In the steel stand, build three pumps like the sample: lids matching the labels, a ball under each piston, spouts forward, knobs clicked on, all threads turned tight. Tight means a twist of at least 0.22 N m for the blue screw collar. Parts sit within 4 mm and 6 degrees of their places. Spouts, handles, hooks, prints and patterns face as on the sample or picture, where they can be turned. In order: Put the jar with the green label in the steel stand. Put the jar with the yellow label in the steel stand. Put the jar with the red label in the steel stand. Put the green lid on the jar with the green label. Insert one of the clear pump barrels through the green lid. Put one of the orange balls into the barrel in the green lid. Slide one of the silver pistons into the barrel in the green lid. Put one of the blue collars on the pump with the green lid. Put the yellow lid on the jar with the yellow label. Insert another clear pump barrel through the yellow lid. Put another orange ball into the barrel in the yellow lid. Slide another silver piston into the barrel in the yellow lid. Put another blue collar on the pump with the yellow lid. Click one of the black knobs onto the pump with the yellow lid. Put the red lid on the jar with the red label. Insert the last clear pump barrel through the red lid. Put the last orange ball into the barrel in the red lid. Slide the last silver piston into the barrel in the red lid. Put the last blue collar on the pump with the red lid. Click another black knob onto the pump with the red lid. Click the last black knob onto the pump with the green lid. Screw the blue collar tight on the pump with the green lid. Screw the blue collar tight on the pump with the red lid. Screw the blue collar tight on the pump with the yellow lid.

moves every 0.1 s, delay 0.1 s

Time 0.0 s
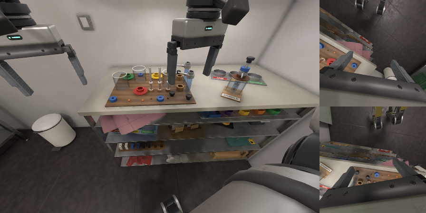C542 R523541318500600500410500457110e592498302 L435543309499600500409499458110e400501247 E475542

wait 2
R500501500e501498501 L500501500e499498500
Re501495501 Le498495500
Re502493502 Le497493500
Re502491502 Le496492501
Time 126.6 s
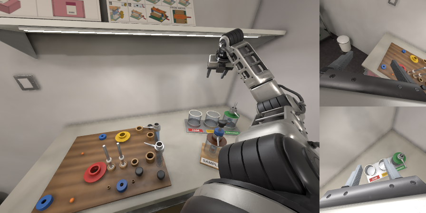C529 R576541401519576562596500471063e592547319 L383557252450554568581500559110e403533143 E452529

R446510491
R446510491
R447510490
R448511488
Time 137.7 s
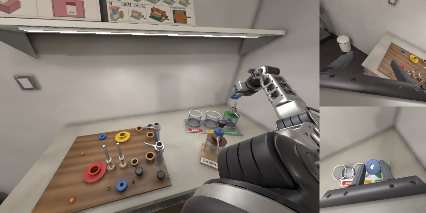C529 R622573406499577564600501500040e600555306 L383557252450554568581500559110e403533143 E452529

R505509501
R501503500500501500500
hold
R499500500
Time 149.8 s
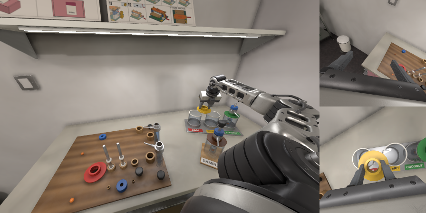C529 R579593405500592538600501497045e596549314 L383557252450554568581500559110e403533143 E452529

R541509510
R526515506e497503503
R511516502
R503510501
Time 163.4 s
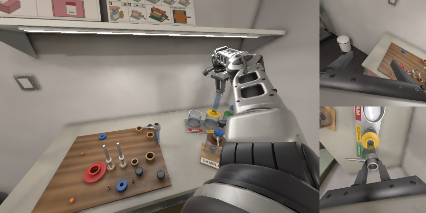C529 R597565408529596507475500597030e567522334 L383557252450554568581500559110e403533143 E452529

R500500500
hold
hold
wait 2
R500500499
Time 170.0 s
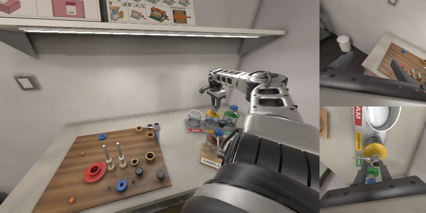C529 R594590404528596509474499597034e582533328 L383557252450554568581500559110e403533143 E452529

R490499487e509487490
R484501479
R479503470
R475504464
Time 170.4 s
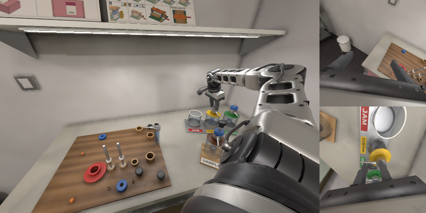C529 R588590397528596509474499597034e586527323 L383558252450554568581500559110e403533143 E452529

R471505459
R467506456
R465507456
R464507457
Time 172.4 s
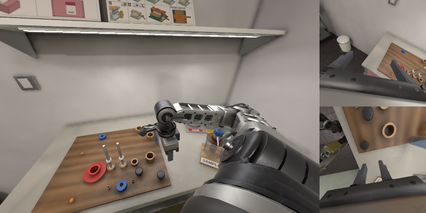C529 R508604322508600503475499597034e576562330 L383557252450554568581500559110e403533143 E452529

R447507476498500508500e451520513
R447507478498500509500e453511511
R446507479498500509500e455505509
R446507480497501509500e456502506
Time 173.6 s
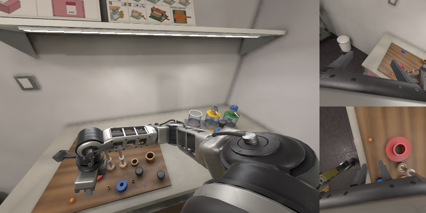C529 R437615298473596494476500597034e518580330 L383557252450554568581500559110e403533143 E452529

R455516491498500508500
R469517494498500506500
R482515497498500505500
R493509500
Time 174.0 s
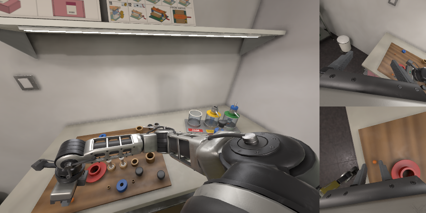C529 R421621294464593491476500597034e507583324 L383557252450554568581500559110e403533143 E452529

hold
R500501501
hold
R500502501
R500508501
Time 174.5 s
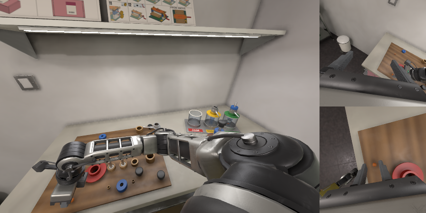C529 R419623294462592490476500597034e507585323 L383557252450554568581500559110e403533143 E452529

R499514501
R499516501
R499513501
hold
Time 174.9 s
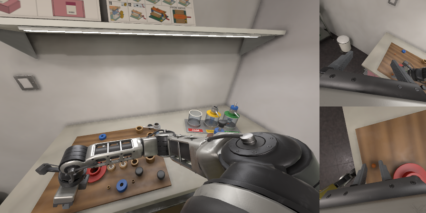C529 R419628294462592490476500597034e508586322 L383557252450554568581500559110e403533143 E452529

R500502500
R500500500500500500466
hold
hold
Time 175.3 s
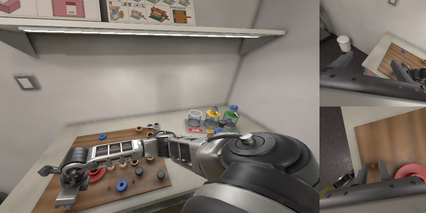C529 R419630294462592490476500597016e508587322 L383557252450554568581500559110e403533143 E452529

hold
hold
hold
R500485501500502500500
R501469502500504500500
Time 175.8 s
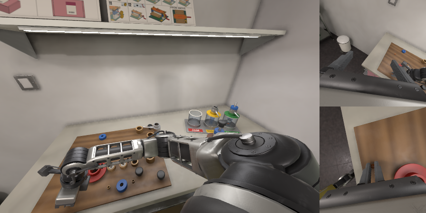C529 R419630294462592490476500597011e508587322 L383557252450554568581500559110e403533143 E452529

R503456505500506500500
R506450510500509500500
R510448518500510499500
R514451524500510499500
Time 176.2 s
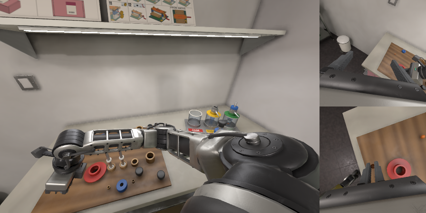C529 R421609298461592495487500599011e507581325 L383557252450554568581500559110e403533143 E452529

R518457530500510500500
R521463535500510500500e515486514
R524469540500510500500
R526474543500510500500
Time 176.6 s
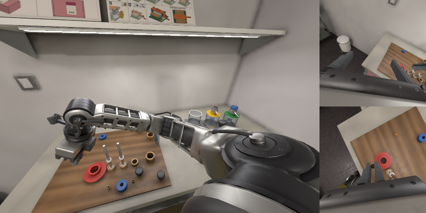C529 R429591312461592501503500600011e511573332 L383557252450554568581500559110e403533143 E452529

R529479545500510499500
R530483546500510499500
R532487546500510500500
R533490546500510500500
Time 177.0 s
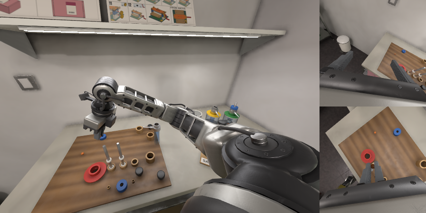C529 R442582331462592506518501598011e523568338 L383557252451554568581500559110e403533143 E452529

R534493545500510500500
R535494544501510500500
R537494543501510500500
R538493543500510499500
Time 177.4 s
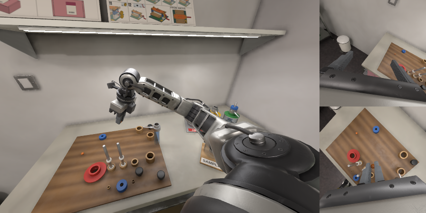C529 R457579351463592513532500595011e539564341 L383557252451554568581500559110e403533143 E452529

R540494541500510499500
R541494539500510500500
R543494537500510500500
R545493536500510500500
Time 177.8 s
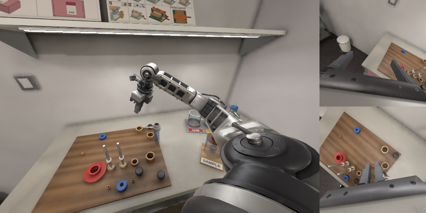C529 R473576366465592517545500589011e553559340 L383557252451554568581500559110e403533143 E452529

R546493534500510500500
R547494531500510500500
R549494529501510500500
R550493527500510499500
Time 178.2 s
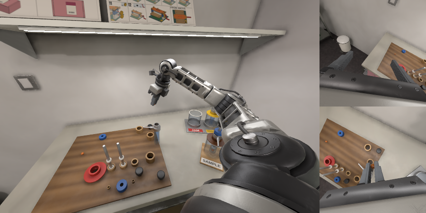C529 R495573383468592523559501581011e567554337 L383557252450554568581500559110e403533143 E452529

R551493525500510499500
R552494523500511500500
R554494520500510500500
R554493518500510500500
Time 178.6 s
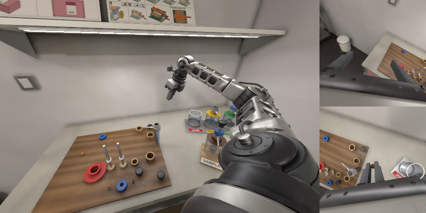C529 R518570393472592527571501570011e579545331 L383557252450554568581500559110e403533143 E452529

R554493517500510500500
R555494515500510500500
R556495513500510500500
R556496512500510500500
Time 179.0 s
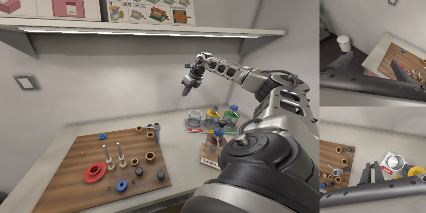C529 R542568400476592531581501559011e588533323 L383557252450554568581500559110e403533143 E452529

R556497511500510499500
R556500510500510499500
R557503509500510500500
R556507508500511500500
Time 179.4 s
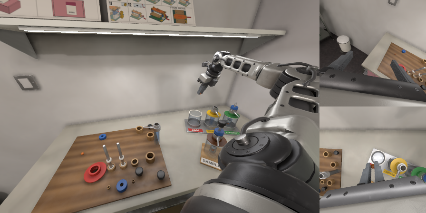C529 R564567405481592534588501548011e592527317 L383557252450554568581500559110e403533143 E452529

R554514507500511499500
R551521506500510499500
R542531505500509500500
R531538504501509500500
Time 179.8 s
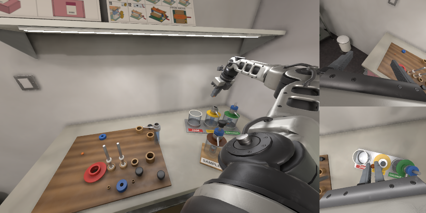C529 R590574408487592537595501532011e593527316 L383557252451554568581500559110e403533143 E452529

R518536502500507499500
R507527501500505499500
R501515500
hold
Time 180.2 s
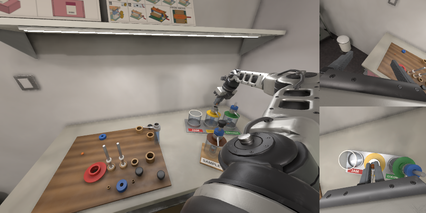C529 R596588409491592538597500523011e593530316 L383557252450554568581500559110e403533143 E452529

hold
hold
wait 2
R500503500
R500506500500500501500
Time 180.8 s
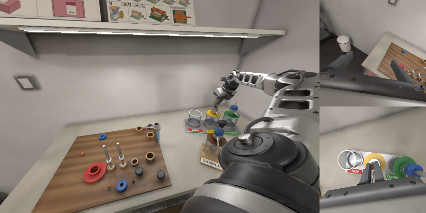C529 R596588409491592538597500523011e594530316 L383557252450554568581500559110e403533143 E452529

R500507500
R500507500
hold
hold
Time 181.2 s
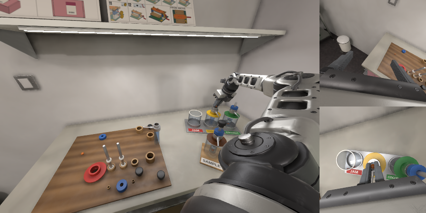C529 R596591409490592538597501523011e593531317 L383557252450554568581500559110e403533143 E452529

hold
R500500500499500500519
hold
hold
hold
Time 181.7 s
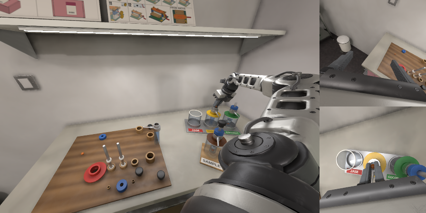C529 R596591409490592537597501523011e593531317 L383557252450554568581500559110e403533143 E452529

hold
hold
hold
hold
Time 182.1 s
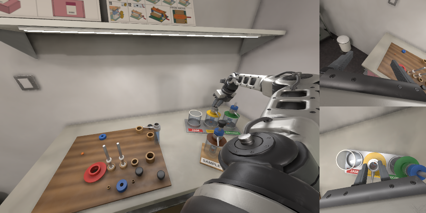C529 R596591409490592537597501523030e593531317 L383557252450554568581500559110e403533143 E452529

hold
R494495498501500500500
R485490496
R470489492
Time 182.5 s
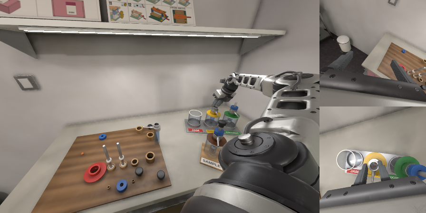C529 R595591408490592538597501523030e594531316 L383557252450554568581500559110e403533143 E452529

R456492489501500500500e506489488
R448494487
R446495486501500501500
R446496485501500501500
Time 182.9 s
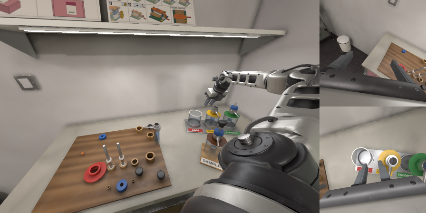C529 R578587404490591539597500523030e596526312 L383557252450554568581500559110e403533143 E452529

R446496484502500501500
R446497483
R447497482501500500500
R448498481501500500500
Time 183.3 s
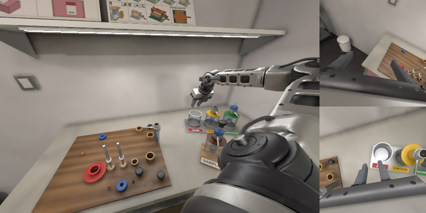C529 R555585397490590542597500523030e594522312 L383557252450554568581500559110e403533143 E452529

R448498479501500501500e495511511
R449498477501500501500
R450497476501500501500
R451498474501500501500
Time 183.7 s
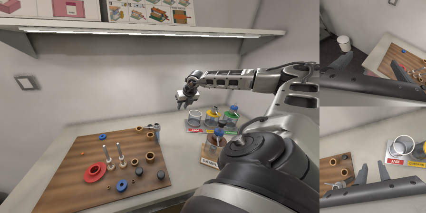C529 R532584388490589543597500523030e592526317 L383557252450554568581500559110e403533143 E452529

R451498472
R452498471501500500500
R454498470502500500500
R455497468
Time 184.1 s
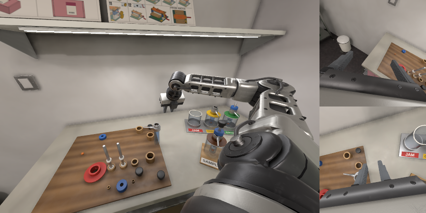C529 R511583376489589545597500523030e584540327 L383558252450554568581500559110e403533143 E452529

R456497466501500501500
R457498465501500500500e450534518
R457499464501500500500e450519516
R458499462501499500500e452504515
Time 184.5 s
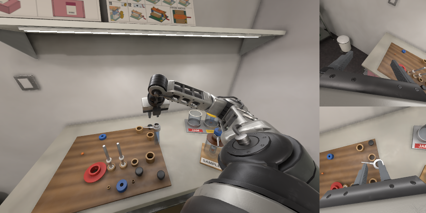C529 R491582362488588547597501523030e565559336 L383558252450554568581500559110e403533143 E452529

R459500461502499500500e452495513
R460501461e450493510
R461502461501500500500e449490506
R464505462e452486503
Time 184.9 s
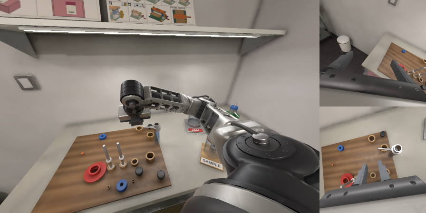C529 R473581345488586549597500524030e543559342 L383557252450554568581500559110e403533143 E452529

R467508466501500501500e457483500
R477512476e470487498
R486513486e485492499
R494509494
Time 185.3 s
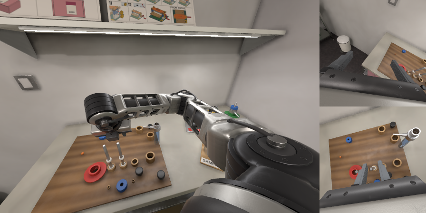C528 R459584331488585551597500523030e525553342 L383557252450554568581500559110e403533143 E452529

hold
R501500499500500500500
R501500500
R500501500
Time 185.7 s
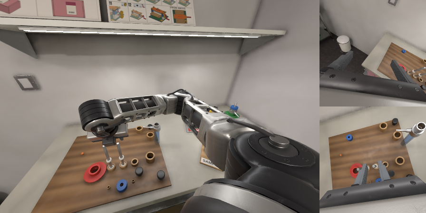C529 R458587329488585551597500523030e523552342 L383557252450554568581500559110e403533143 E452529

R500508500e502497501
R500515500e502493501
R500519501e503495501
R499520501e502496501
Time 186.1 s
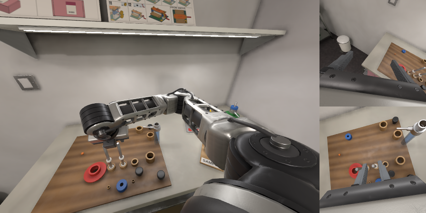C529 R458589329488585551597500523030e524550342 L383557252450554568581500559110e403533143 E452529

R500519500
R500513500
R500507500
hold
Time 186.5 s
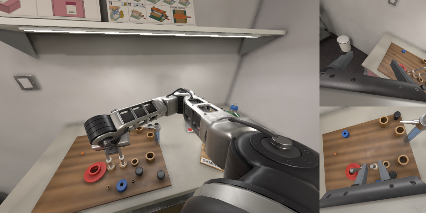C529 R458598329488585551597500523030e524551342 L383557252450554568581500559110e403533143 E452529

hold
R500500500500500500470
hold
hold
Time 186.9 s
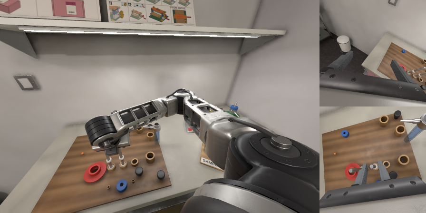C529 R458598329488585551597500523022e524551342 L383557252450554568581500559110e403533143 E452529

hold
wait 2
R500490500
R501480501
R509478505
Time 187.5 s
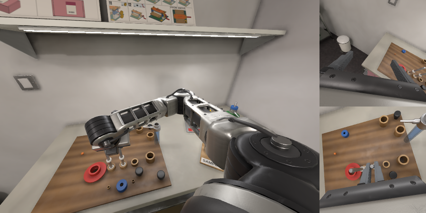C529 R458597329488585551597500523011e524550342 L383557252450554568581500559110e403533143 E452529

R520481511
R533482519
R542482524
R546483526
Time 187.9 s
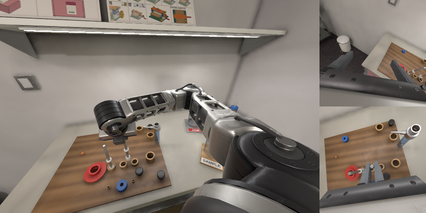C529 R466588334487585551597500523011e534546344 L383557252451554568581500559110e403533143 E452529

R547484527
R547485527
R547486527
R547486527
